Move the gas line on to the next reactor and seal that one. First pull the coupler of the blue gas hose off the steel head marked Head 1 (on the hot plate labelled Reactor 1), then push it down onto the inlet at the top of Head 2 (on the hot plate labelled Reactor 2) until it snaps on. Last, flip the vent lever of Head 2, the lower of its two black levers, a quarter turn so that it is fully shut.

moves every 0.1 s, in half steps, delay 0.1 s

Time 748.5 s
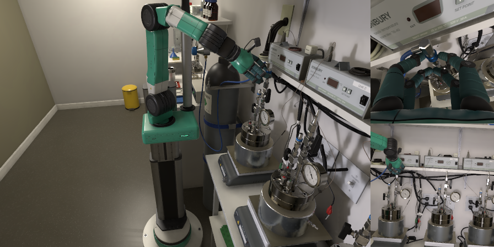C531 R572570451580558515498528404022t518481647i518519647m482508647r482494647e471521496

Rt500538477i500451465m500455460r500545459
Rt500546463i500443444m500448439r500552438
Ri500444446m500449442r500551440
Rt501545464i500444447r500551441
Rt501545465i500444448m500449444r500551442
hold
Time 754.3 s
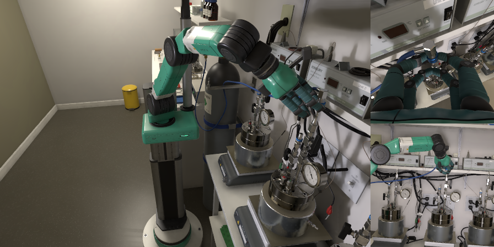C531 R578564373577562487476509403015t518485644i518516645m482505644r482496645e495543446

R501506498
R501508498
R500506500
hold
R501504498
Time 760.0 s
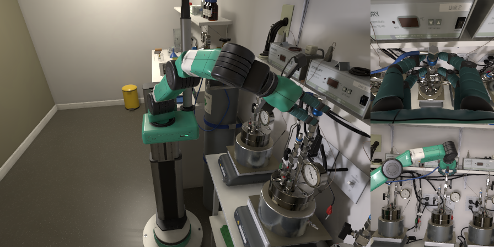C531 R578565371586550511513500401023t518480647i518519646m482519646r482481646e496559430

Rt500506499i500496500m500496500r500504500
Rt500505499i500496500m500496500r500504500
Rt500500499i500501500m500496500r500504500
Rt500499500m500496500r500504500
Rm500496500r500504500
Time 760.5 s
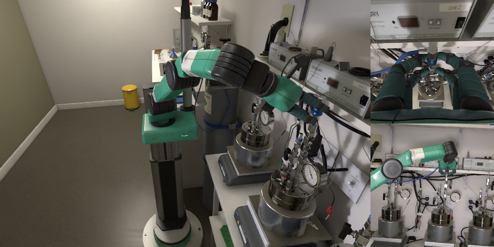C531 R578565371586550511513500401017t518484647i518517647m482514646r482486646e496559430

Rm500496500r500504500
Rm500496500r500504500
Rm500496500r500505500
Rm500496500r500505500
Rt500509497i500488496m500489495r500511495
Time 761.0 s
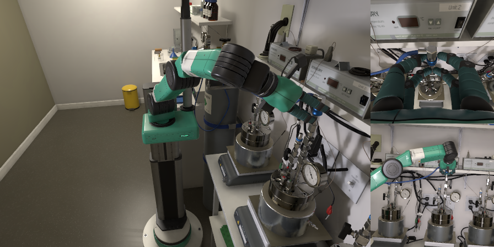C531 R578565371586550511513500401019t518483647i518518646m482508646r482493647e496559430

Rt500528485i500462478m500465475r500535475
Rt500541471i500448457m500451452r500548451
Rt500535476i500454465m500456461r500543460
Rt500530483i500460474m500462471r500538471
Rt500526486i500464478m500465475r500535475
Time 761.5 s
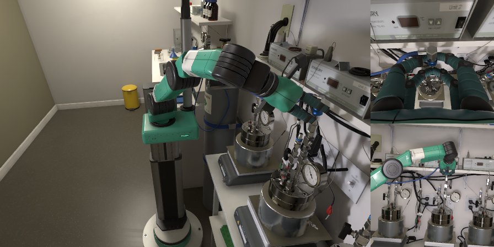C531 R578565371586550511513500401010t518487645i518513645m482505645r482496644e496559430

Rt500530482i500458471m500460468r500540468
Rt500535477i500454465m500456461r500544461
Rt500538473i500450458m500452454r500547453
Rt500541468i500447451m500450446r500550446
Rt500542466i500446447m500449443r500551442
hold
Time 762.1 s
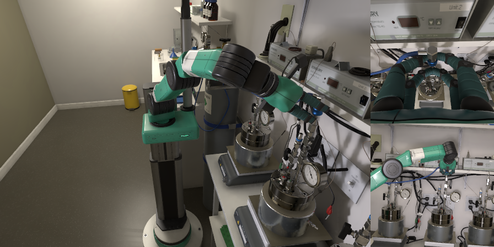C531 R578565371586550511513500401009t518488645i518513645m482504644r482496645e496559430

hold
hold
hold
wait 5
R498498499497510508500
R501498503495518513500
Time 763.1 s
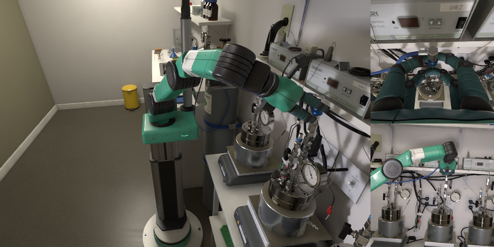C531 R579565371585551510511500401009t518489644i518513645m482504644r482496644e496558431

R500498506494522517500
R501500504494522517500
R499506502496516511500t501537474i500449456m500452452r500548452
R498514499t501532479i500454464m500456461r500544460
R497520497t500527484i500459473m500461470r500539469
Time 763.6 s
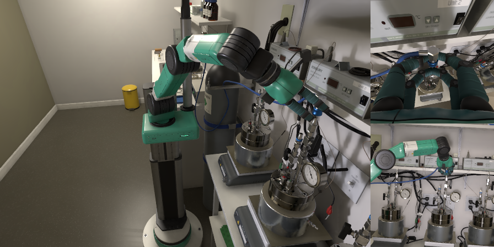C531 R579566372580559495497496400008t519489644i518514645m482504644r482496645e496548440

R499528497t499524488i500464478m500465475r500535475
R501534498t499528484i500458472m500460469r500540468
R501540498t499532480i500453465m500456461r500544461
R499546497t499535475i500449458m500453454r500547453
R499552496t499538471i500446451m500450447r500550446
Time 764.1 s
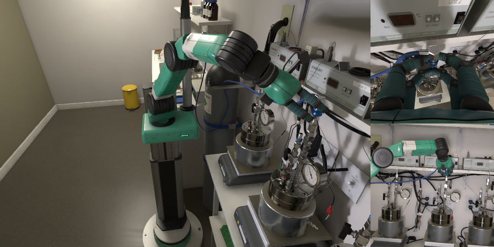C531 R579566372582557494497495400008t519491644i518515645m482505645r482496645e495546442

R498552495t499539468i500445447m500449442r500551442
R498550495t499538469i500445448m500449443
R498538493
R498524493507498509500
R498512493
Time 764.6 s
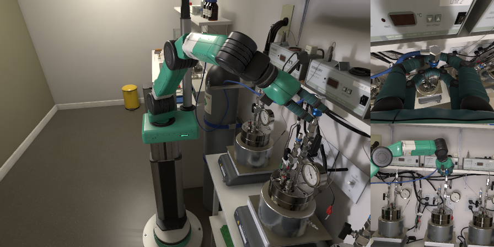C531 R579566372582558494497494400007t520492642i518516644m482504644r482496645e495546442

R498500495
R496494494
R496490494
hold
hold
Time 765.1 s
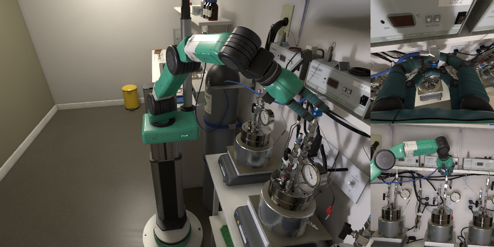C531 R579566372580560496498496400007t518491643i518515644m482504644r482496645e497549439

hold
R497496497t500537471i500445450m500450445r500550444
R495500496t500528482i500454467m500459464r500541464
Rt500505497i500481492m500489491r500511491
Rt500487503i500506501m500516501r500484501
R497500497t500485503i500510502m500519502r500481502
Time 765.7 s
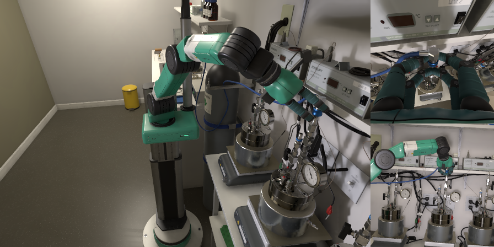C531 R579566372580560496498496400010t518489644i518514645m482505644r482495644e497549440

Rt500485503i500513502
Ri500508502
Rt500498501i500502501
Rt500501500i500499500
R489500502t500487500i500511500m500514500r500486500
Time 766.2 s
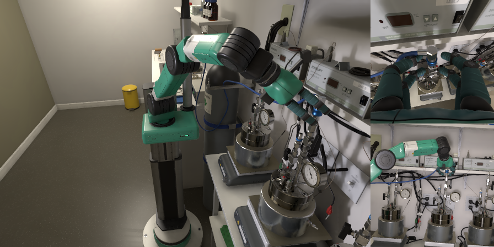C531 R579566371580560496497497400035t518474647i518525647m482523646r482477646e496549439

R467498503t500474499i500521500m500523500r500477500
R446500502501500498500t500478499
R433504503502500494500t500491500m500512500
R437518505502502488500t500501500
R445536506502506477500
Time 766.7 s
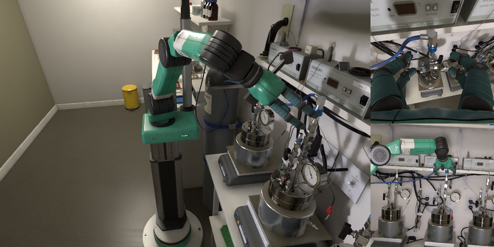C531 R566567372582557496497498400077t518452647i518545647m482545647r482455647e488541445

R452552508502512471500
R458566510498520470500
R464580511494526475500
R474594514491532484500
R485604514488534493500
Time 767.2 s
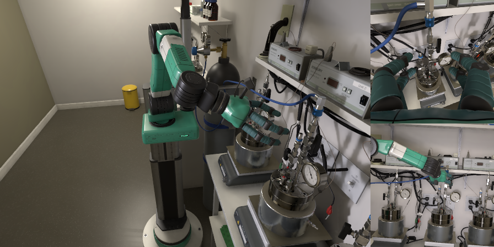C531 R557581374591537482482498402076t518454647i518545647m482545647r482454646e480534453

R496612516485534505500
R506614513486528516500
R515610512487522523500
R520598509489516526500
R518576509492510523500
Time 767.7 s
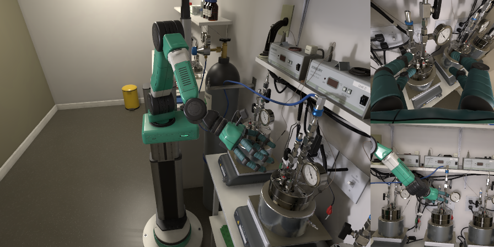C531 R558610377579542455459482411076t518454647i518546647m482545647r482454646e486533457

R514550507495506515500
R508522503497502508500
hold
hold
hold
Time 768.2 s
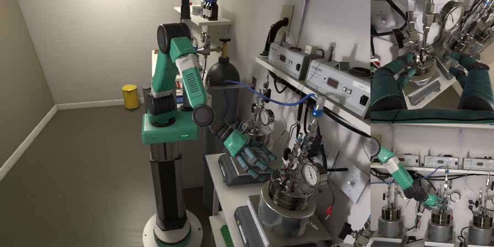C531 R560617377574547452458477412076t518454647i518545647m482545647r482454646e489535456

hold
R521504501
R540508502
R545510504
R537508505
R528506506
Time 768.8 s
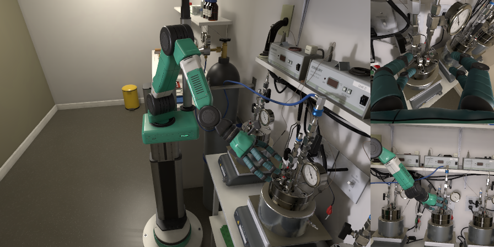C531 R567618378574547453458477412076t518454647i518545647m482545647r482454646e493536455

R525504507
R531502507
R535498508t501493501
R536490507t501491501
R533482508t501490501
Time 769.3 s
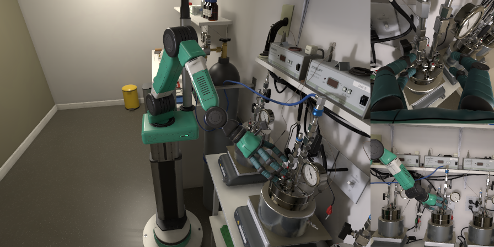C531 R571619379574547453459477412069t518460646i518545647m482545647r482454646e495537455

R525476507t502489500
R521470506t502488500
R518466504
R516462504t503490500
R517464506
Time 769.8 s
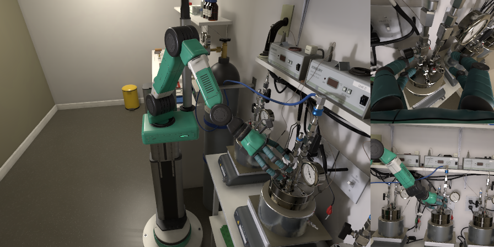C531 R574618379574549453460475412075t516455647i518545647m482545647r482454646e496537456

Rt504493499
Rt504495499
hold
Rt505496499
hold
Rt505497499
R512478513t506491498i500506500m500506500r500495500
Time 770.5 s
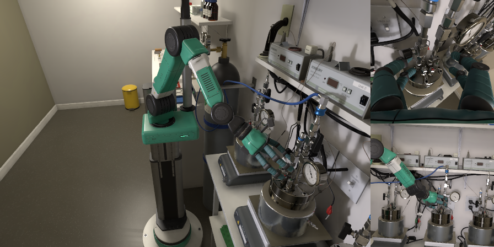C531 R574617379573549452460473412078t516452647i518545647m482545647r482454646e496537457

R510492519
R502502524507502492500t506490498
R488504528510502497500t506489499
R467496522509502503500t504489499
R438486514512502508500t503492499
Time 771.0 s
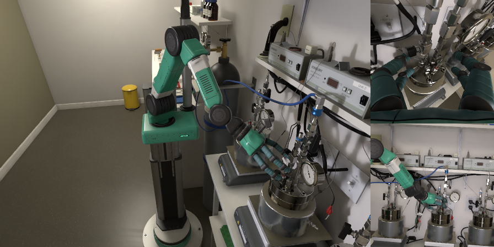C531 R572619382573549453460476412090t522445646i518551647m482551647r482449646e495535458

R419476507511502510500t498502501
R417460506509500510500t496506501
R433452508506500506500t496507501
R450454508
R471468504
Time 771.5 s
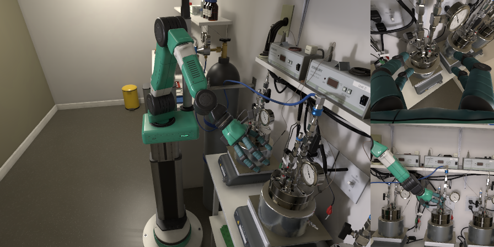C531 R556612384569557456461479411088t520447646i518551647m482551647r482449646e485529465

hold
hold
hold
hold
hold
R517516495495502496500t499504500i500496500m500495500r500505500
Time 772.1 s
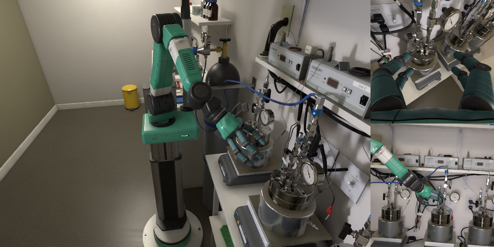C531 R552608385569557456460479411087t519449646i518551647m482551647r482449646e482528468

R534532489488506492500
R546546485485510488500i500496500r500504500
R547546483485510488500t500499500i500499500r500502500
R545538487486508491500t500511500i500482499m500482499r500518499
R546526489490506492500t501500500i500499500m500498500r500502500
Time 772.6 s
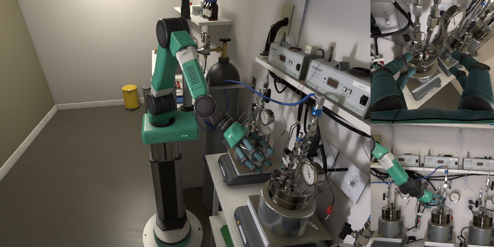C531 R560615382570549448455475415080t518452646i518547647m482547647r482454646e489532462

R546516495t500501500m500503500r500497500
R545508499t500496500
R538500501t500499500
R531494503
R525490502
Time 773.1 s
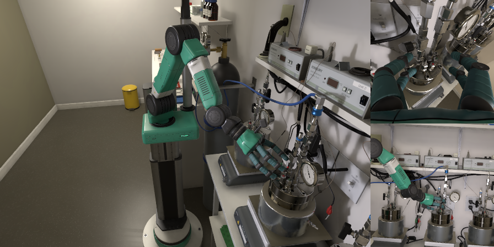C531 R571619381570544444451473417076t518454646i518546647m482545647r482455646e497536458

R520486503
R520480503
R521472501
R521468501499502497500t502496500
R519464500
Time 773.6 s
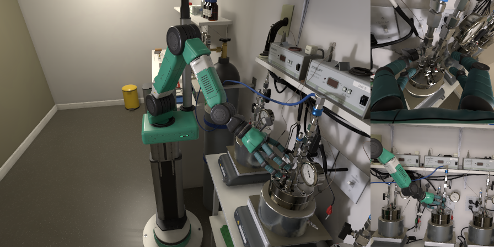C531 R574618381570545445453472417074t517456646i518546647m482546647r482455646e498536459

R515462499
R508464496t503504501
R502470494t503508501
Rt504511501
Rt504515501
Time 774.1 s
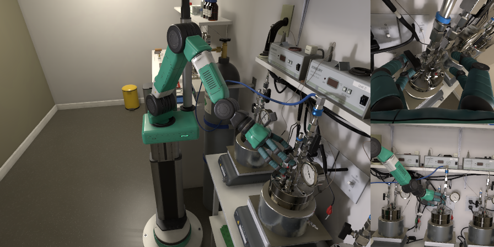C531 R577614381569546444453470417087t517443646i518546647m482546647r482455646e498535461

Rt504517500
Rt504518500
Rt504520499
Rt504521499
Rt504522499
Rt504523499
R499478496t504516500i500507500m500507500r500492500
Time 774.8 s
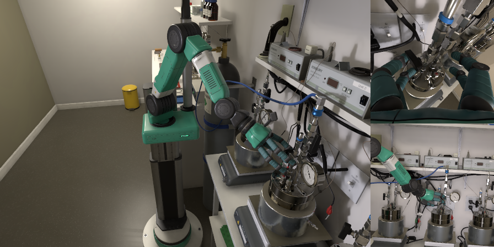C531 R577615382569546444454469417083t518447646i518546647m482546647r482455646e498535461

R497490501
R494502506r500494500
R487510508505502491500
R472510507510502497500
R447502504514498503500t500508500
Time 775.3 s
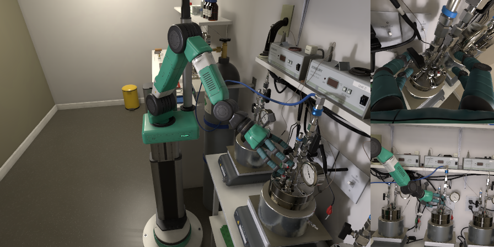C531 R576616383570545444453470417083t521453647i518553647m482552647r482448647e498535460

R431490503517496506500t499503500
R420478503516496508500t499500500
R418468503514496507500t499498500
R420456503509498505500t498492500
R430448505t498490500
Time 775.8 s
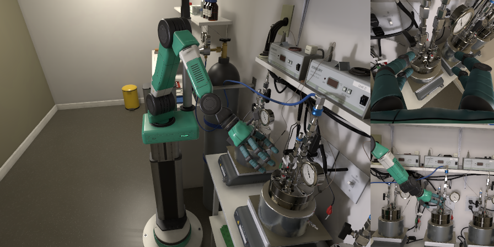C531 R561614384569554452457477413079t521458647i518553647m482553647r482447647e488530464

R447452504502500501500
R467466503t499496500
R485484499
Rt500499500
R500500500
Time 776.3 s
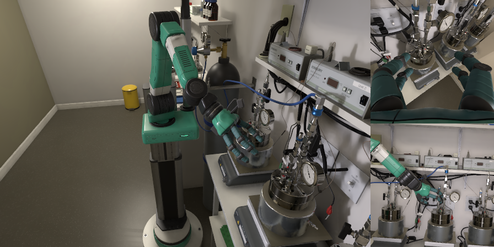C531 R549604385569555453457479412089t518448647i518553647m482553647r482447647e480526471

hold
hold
hold
hold
hold
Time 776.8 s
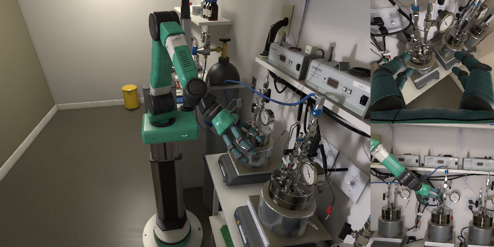C531 R549604385569556453457479412089t519447647i518553647m482553647r482447647e480526471

hold
hold
hold
hold
hold
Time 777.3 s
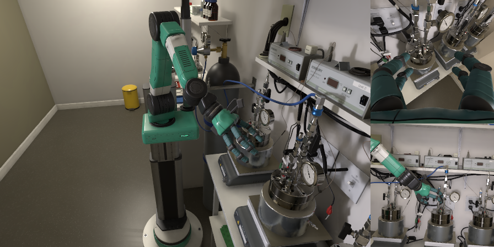C531 R549604385569556453457479412089t519447647i518553647m482553647r482447647e480526471

done
